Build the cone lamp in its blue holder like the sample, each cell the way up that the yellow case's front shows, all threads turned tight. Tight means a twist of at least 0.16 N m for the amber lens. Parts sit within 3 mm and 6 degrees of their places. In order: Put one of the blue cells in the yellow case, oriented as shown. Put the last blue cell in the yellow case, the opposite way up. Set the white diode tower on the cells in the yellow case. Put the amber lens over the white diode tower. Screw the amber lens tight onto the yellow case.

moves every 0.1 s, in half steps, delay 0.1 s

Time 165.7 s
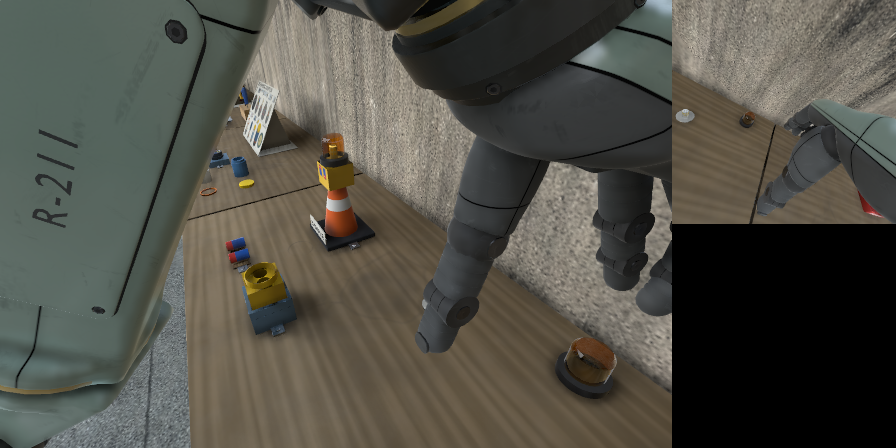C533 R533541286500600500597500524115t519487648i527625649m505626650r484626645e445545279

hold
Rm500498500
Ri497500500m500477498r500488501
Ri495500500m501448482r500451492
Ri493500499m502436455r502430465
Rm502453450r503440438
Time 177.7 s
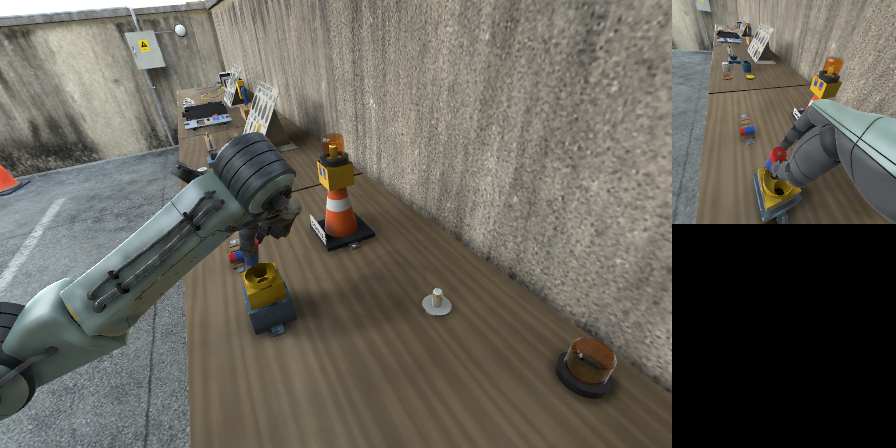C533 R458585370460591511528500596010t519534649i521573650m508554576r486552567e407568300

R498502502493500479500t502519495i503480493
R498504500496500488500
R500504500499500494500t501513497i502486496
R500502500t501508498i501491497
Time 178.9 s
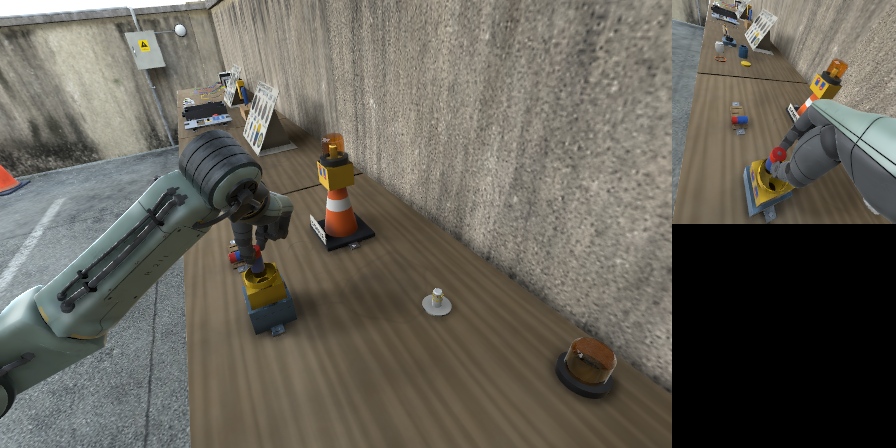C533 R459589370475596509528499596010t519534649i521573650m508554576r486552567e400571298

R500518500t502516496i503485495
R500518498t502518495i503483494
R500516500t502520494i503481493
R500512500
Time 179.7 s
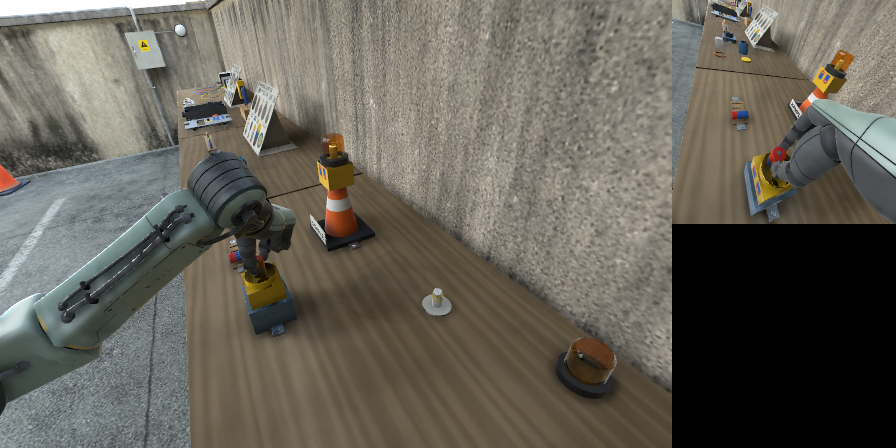C533 R459595370475596509528499596009t519535649i521572650m508554576r486552567e398571297

hold
R500500500t501510498i502490497
R500502500t500501500i500499500
Rt500499500i500501500
R500498500
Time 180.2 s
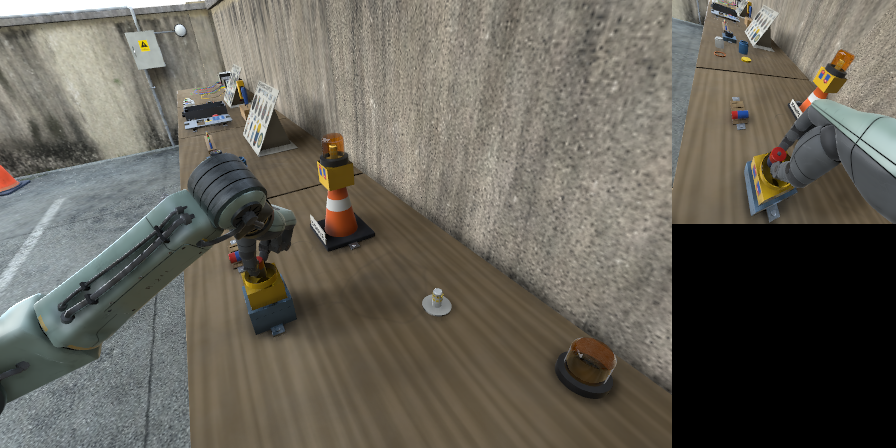C533 R459595370475596509528499596011t519533649i521573650m508554576r486552567e398571297

R500494500t500500499i500501500
R500492500t501499500i500501500
R498488502500498500500t500496500i499507500m500498503r500499503
R495484509500496500500t500493500i498510500m500499504r500499506
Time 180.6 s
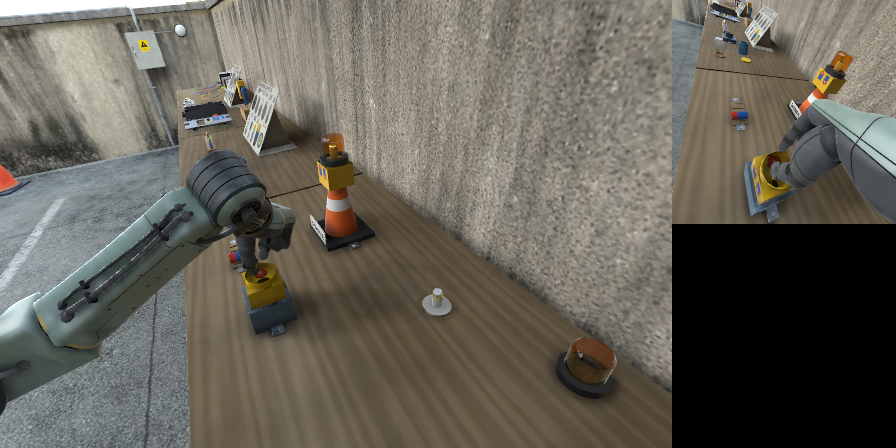C533 R459594370475596509528498596013t519532649i521575650m508554576r486551567e398571297

R486484528500488500500t500490500i499512500m500499509r500499506
R473488549500480502500t500493500i499509500m500501506r501499507
R464496568499474504500t500497500m500500504r501499506
R455506581499468504500m500500503r500498505
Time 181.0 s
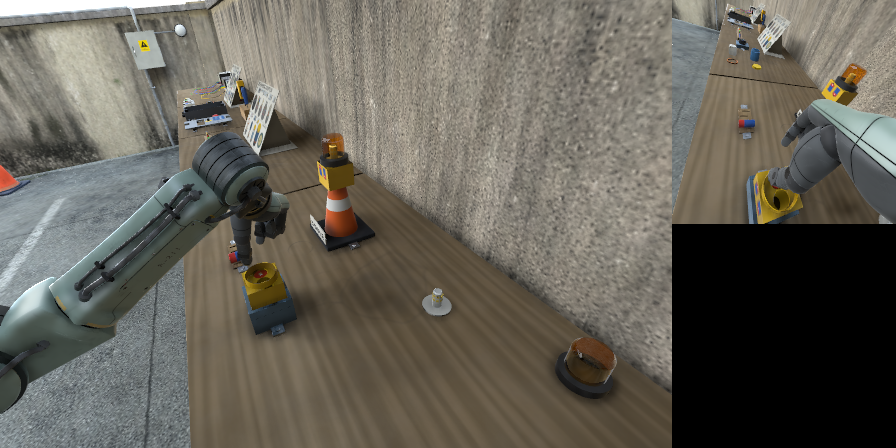C533 R455591376474596507519498598027t519524649i520587650m508553584r486550574e401570301

R452518588501466504500m500500503r500499503
R452526588501466504500
R454534584501466504500m500500503
R457542579501466504500
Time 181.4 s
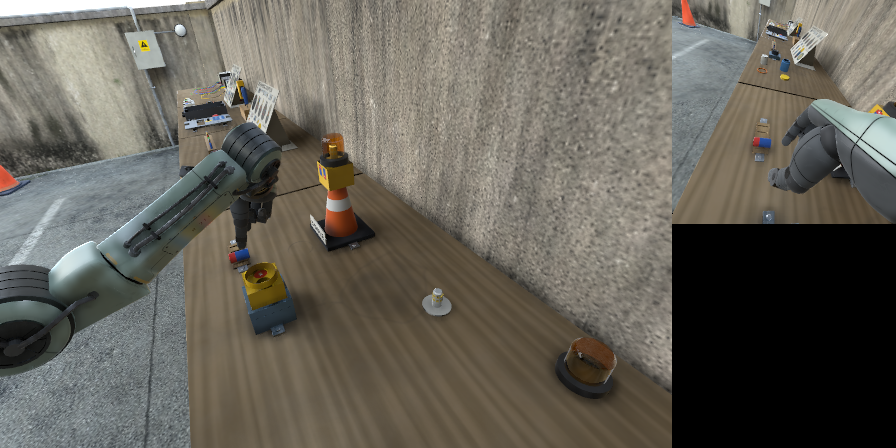C533 R444595397470595497490500599028t519523649i519589650m508553587r487548580e406566312

R462548572501468504500
R467552562501472504500
R476552544500476502500
R486546526502482502500
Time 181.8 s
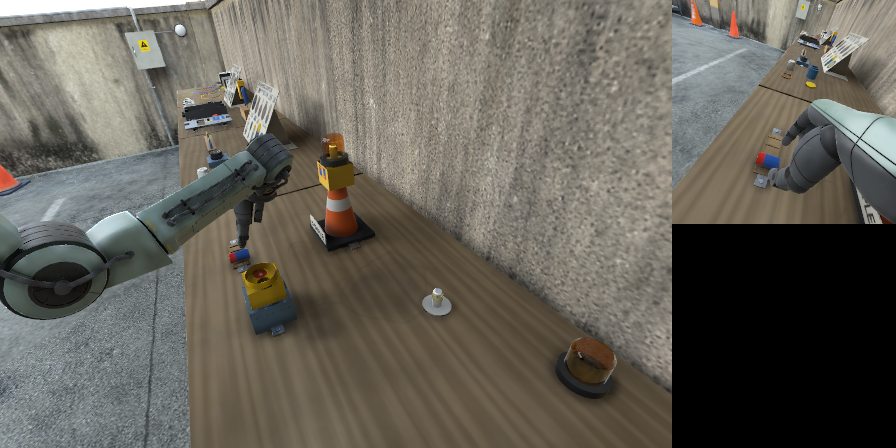C533 R435606412469594488466501594028t519523649i519589650m508553589r487548580e411559326

R494532513502490502500m500500501
R499520504502496500500
R500510500
R500504500
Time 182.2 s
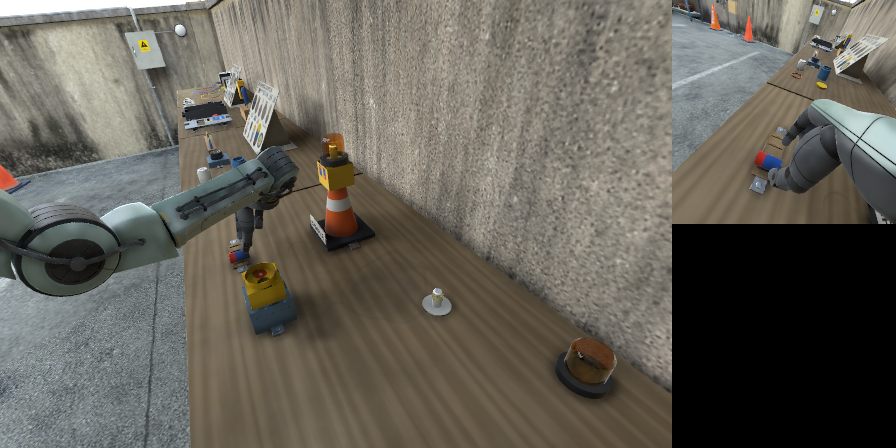C533 R434613414469594486459500591028t519523649i519589650m508553589r487548580e413555331

R500500500500500500500
R500500500
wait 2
R498508498t500501500i500498500
R498520498t500505500i500494500
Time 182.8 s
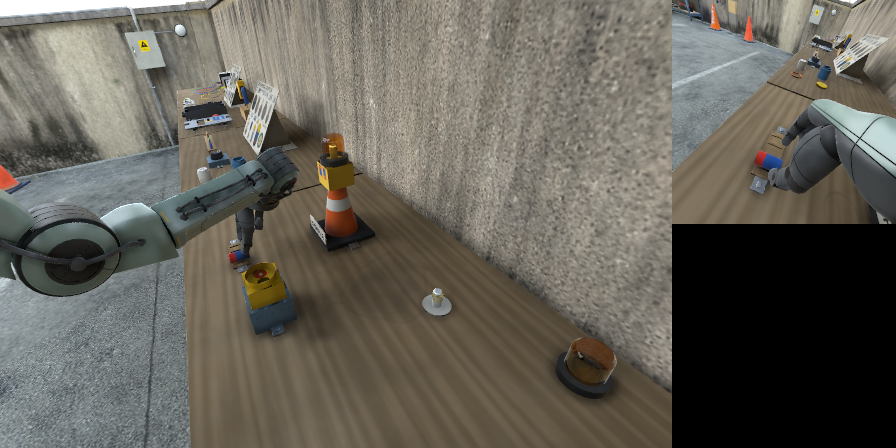C533 R434613414469594486459500591028t519523649i519589650m508553590r487548580e413555331

R498526498
R498526500t500505500i500494500
R500522500t500504500i501494500
R500518500t500504500i501494500
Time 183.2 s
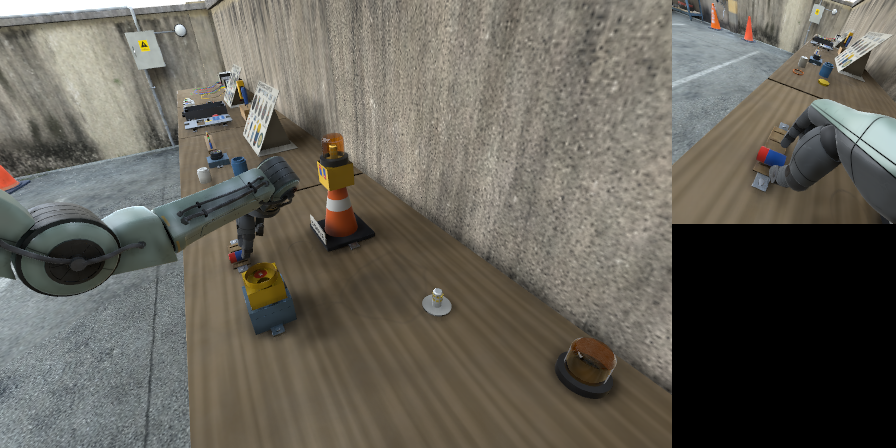C533 R434617414469594486459500591021t519527649i520584650m508553590r487548580e413555331

R500512500t500504500i501494500
R500506500t500504500i500494500
Rt500504500i500494500
Rt500505500i501494500
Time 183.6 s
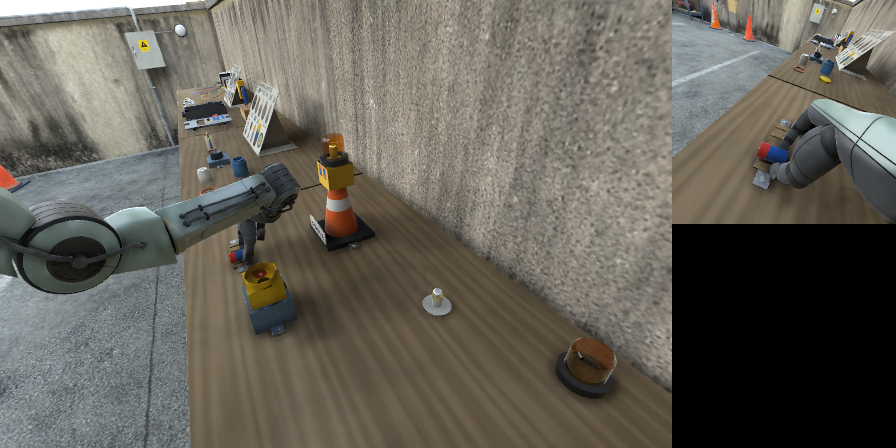C533 R433621414469594486459500591013t520532649i521576650m508553590r487548580e414554331

Rt500504499i501495498
Rt501511497i502489496m500500497r500500497
R500500500t502518494i503482493m500499496r500500496
R500498500t502519494
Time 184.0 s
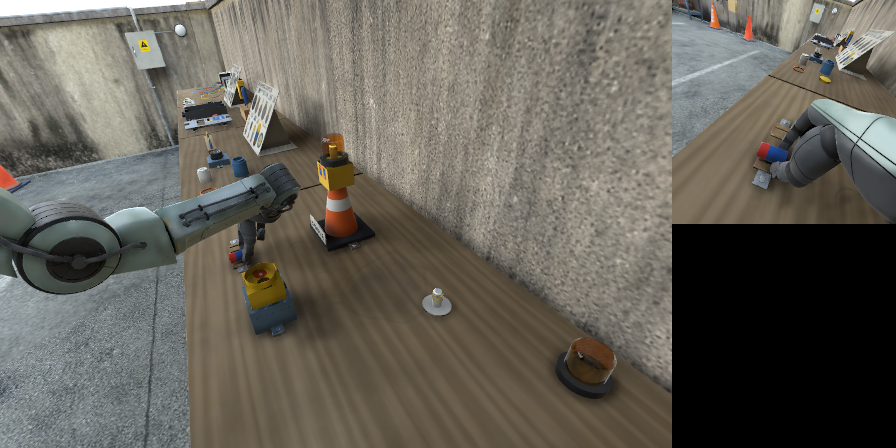C533 R434621414469594486459500591011t520533649i521573650m508553589r487548579e414554331

R500488498500500498500t501519495i503481494m500500496r500500497
R500478498499502494500m500500496r500500497
R499468496498506488500m500500496r500500497
R501462492499508480500t502519495m500500496r500501497
